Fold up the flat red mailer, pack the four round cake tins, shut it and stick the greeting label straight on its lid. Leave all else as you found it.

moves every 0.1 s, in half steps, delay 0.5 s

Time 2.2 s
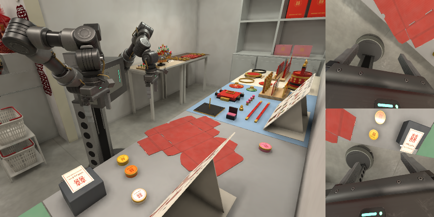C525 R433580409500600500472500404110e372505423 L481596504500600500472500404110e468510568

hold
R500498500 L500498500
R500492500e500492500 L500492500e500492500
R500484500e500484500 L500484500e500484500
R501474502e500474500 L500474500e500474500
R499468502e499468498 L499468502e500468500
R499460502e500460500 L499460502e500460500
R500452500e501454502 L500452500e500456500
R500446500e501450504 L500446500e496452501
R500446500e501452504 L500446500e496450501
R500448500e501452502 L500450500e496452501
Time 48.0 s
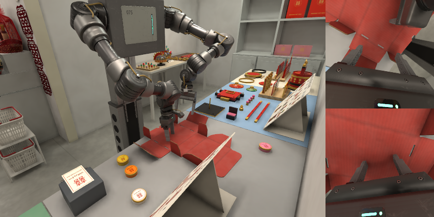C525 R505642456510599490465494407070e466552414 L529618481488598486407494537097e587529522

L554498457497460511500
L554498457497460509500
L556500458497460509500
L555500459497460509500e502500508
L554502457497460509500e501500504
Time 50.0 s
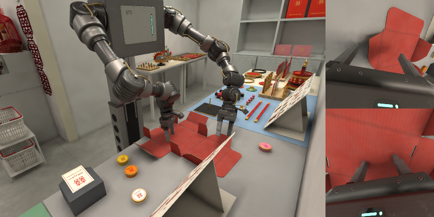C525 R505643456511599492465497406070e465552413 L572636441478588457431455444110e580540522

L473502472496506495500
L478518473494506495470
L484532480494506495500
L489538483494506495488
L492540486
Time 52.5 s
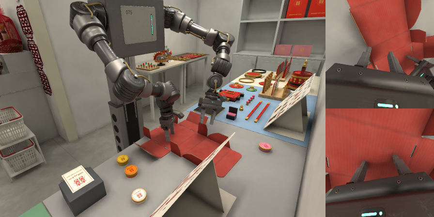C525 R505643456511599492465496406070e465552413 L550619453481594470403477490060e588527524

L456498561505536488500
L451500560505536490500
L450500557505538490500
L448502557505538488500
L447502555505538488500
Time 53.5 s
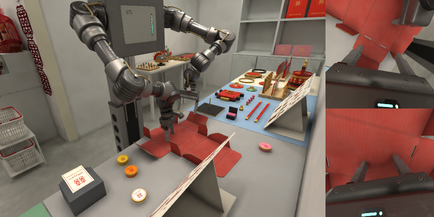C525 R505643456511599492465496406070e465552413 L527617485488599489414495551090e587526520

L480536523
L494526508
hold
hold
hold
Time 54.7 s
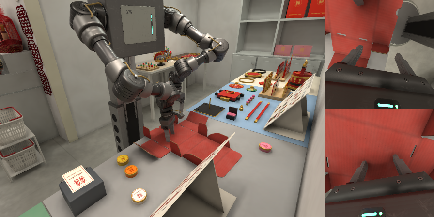C525 R505643456511599492465497406070e465552413 L513624499494600494430500572090e577536511

hold
L504524499
L504544501
L504552501
L504542499
L513526486
L526508474e511488501
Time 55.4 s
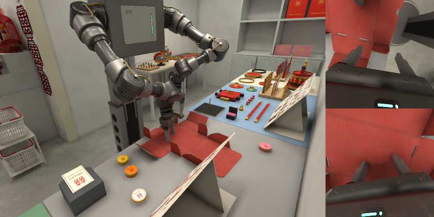C525 R505643456511599492465497406070e465552413 L514624499494600494430500572090e577537512

L532488468e516472491
L536474466498500499500e517466489
L539472461e517464489
R496520499 L541474456
L546480451
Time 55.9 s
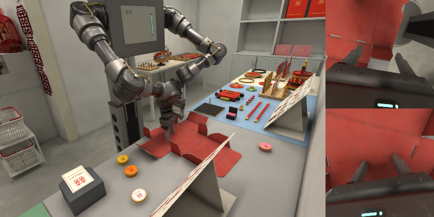C525 R505643456511599492465496406070e465552413 L515634497494600494430500572090e577541517

L550488450
L550502450
L548514452
L547522455
L539522463497500497520
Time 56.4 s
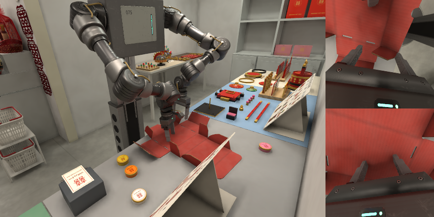C525 R505643456511599492464496407070e465552413 L522628490492600495430498572091e581532514

L527498478
L519468486
L531458470e514458490
L546464451
L557484439
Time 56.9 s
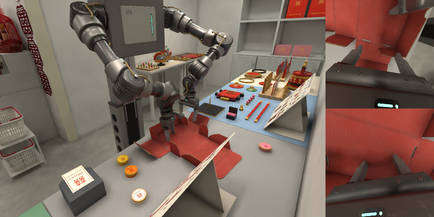C525 R505643456511599492464497407070e465552413 L533627479492600495430498572090e583529514

L558508441
L544538458
L523562479
L508562491
L500550500
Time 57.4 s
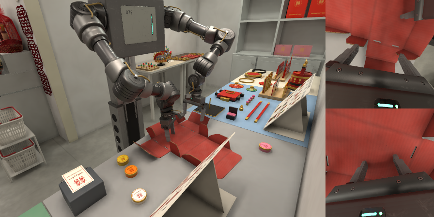C525 R505643456511599492464497407070e465552413 L541621471494600494430500572110e585521511

L489528512e494516502
L478510523498500501500e503506510
L473488529494500508500
L468476534491500519500
L469470536488500529500
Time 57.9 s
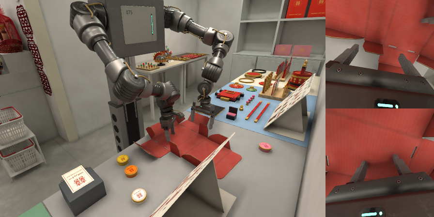C525 R505643456511599492464497407070e465552413 L548631463494600494430500572110e581528509

L466470539488500537500
L462476540489498541500
L461480543490498543500
L462486540494498542500
L464492540499498538500
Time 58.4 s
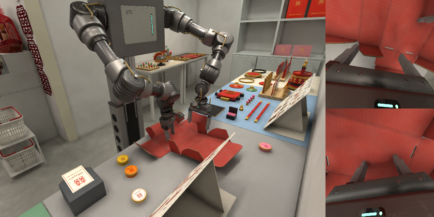C525 R505643456511599493465497406070e465552413 L543630468487598488430500571110e586527519

L467498535506498527500
L465508535516500518500e496508501
L474512526e497504488
hold
hold
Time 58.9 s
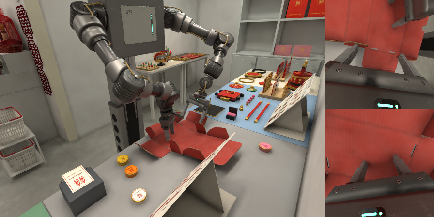C525 R505643457511599493465497406070e465552413 L534624478458588478431485571110e591530539

L504510505
hold
hold
hold
L507490502502506491500
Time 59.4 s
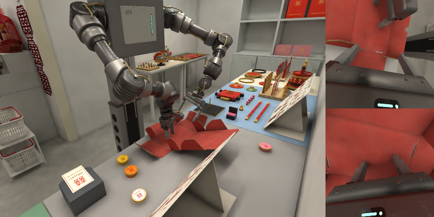C525 R505643456511599493465497406070e465552413 L528624483449584481433475570110e591530540

L515472500497512482500
L526464488493516477500
L536474479491518476500
L542488473488518474500
L545500470488518472500
L547508469488518472500
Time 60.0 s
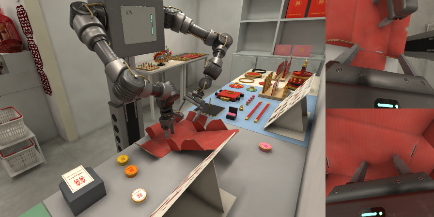C525 R505643457511599493465497406070e465552413 L529622483452586482434478572110e592528539

L545512468488516474500
L538520472493510483500
L531524476e495502483
L517518487
hold
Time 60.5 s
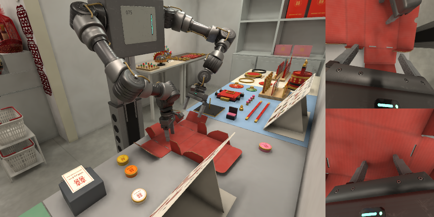C525 R505643457511599493465497406070e465552413 L538618478469593479443500582110e593523534

hold
L502500499
hold
L504502493502494501500
L507504481506480505500
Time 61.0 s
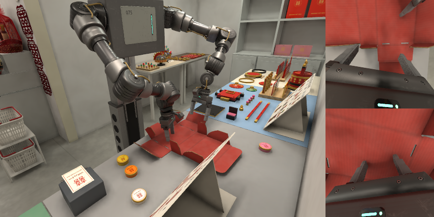C525 R505643456511599493465497406070e465552413 L545622473477595477449509585110e592523531

L507508475507470508500
L509512474507468508500
L506524479506474507500
L506546484506484505500
L505558490503492503500
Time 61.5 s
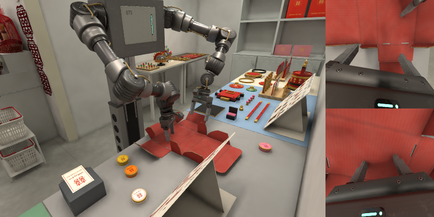C525 R505643457511599493465497406070e465552413 L545622472477595477446508584110e592523530

L503554495
L501538498
hold
L497500505499502498500
L494484514497508497500e511484507
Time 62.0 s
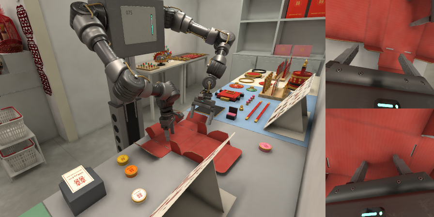C525 R505643456511599493465497406070e465552413 L547628467477595477429500571110e588529528

L488476522497514497500
L488474529494520495500
L484478532494522495500
L483484534493524498500
L479490535494522500500
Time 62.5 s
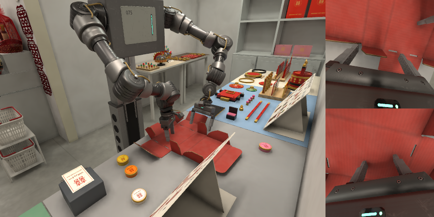C525 R505643456511599493465497406070e465552413 L546634467477595477430500571110e588531528

L475494536492520502500
L471500538495514504500
L468506539
L467512537504504501500
L467518535
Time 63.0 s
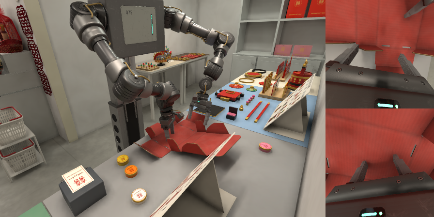C525 R505643456511599493465497406070e465552413 L543628474477594475443508582110e591528534

L470524532510502499500e490516488
L476528530512500497500e489514478
L483528522512500497500e488512474
L495524512e490510482
Le494506485
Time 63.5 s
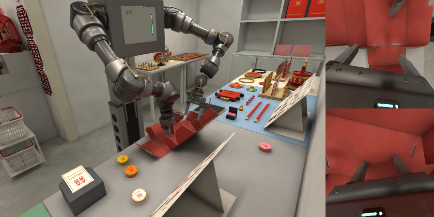C525 R505643456511599493465497406070e465552413 L536626482476593472450513585110e592530540

hold
L506516498509498503500
hold
hold
R493496496497490505500
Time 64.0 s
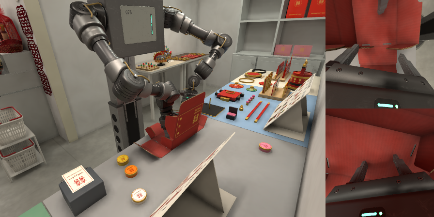C525 R505643457511599492465497406070e465552413 L531628487479594474451513586110e590531539

R487470498498478507460 L506516498
R484446501502468508460e519466480 L506516500508498500500
R482434503504466507460e527446471
R474436504506466507460e532432466 L504516501510498499500
R464440506508466506460e529428464
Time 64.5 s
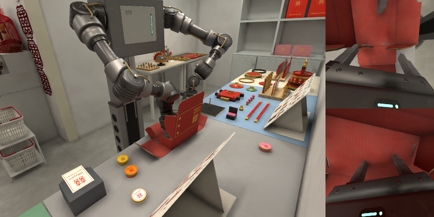C525 R505643456511599492465497406071e465552413 L531628487478594475450512586109e590531538

R448452509510466505461e507446460 L504516501
R432462510512466507500
R424472510514466506500 L504516501508498500500
R422480511516466506500
R422492511514470504500
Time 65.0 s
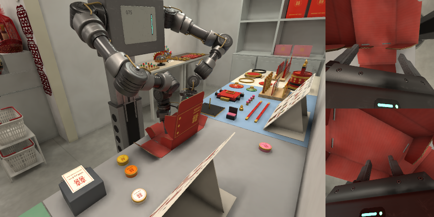C525 R499629457508600498492499400032e470539405 L531628487479595476450511586109e590531537

R428504511511476503500 L504514501509498502500
R450522507507486502500 L502514501
R477532499 L502514501508500500500
R510526478
R537514462e484496488
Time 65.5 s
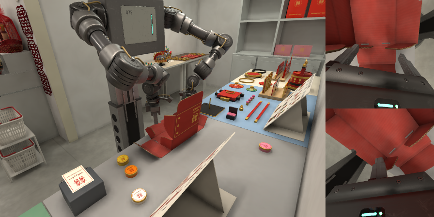C525 R481621460502599511521510403000e462536396 L531628488480595476450511586109e590531536

R547508453 L504512499510498505500
R545514455 L504508499513498509500
R539520461500500500500 L505506496516494512500
R533524469 L503504495518490511500
R520520482 L500504492522480510500
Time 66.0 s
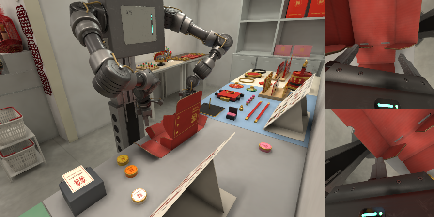C525 R474625459500599515529514405000e454539393 L530628488481596478451510586110e590531535

L495506491523472508487
L497510484520466504500
R499510502 L503512480515466502471
L513516480511476501500
L518520482506488500460
